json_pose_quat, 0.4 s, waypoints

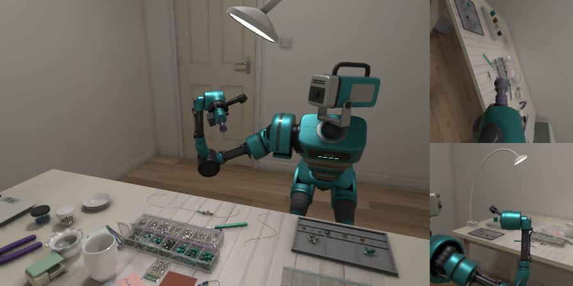R 416 -312 185, 83 46 -31, 40 -11 91, 40. Camera 1185 -25 428, -87 -36 -33, -37 93 -2
{"arm": {"position": [0.416, -0.312, 0.185], "rotation": [0.219, 0.509, 0.631, 0.544], "gripper": 0.040}}

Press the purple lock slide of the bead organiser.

{"arm": {"position": [0.458, -0.304, 0.157], "rotation": [0.065, 0.770, 0.367, 0.518]}}
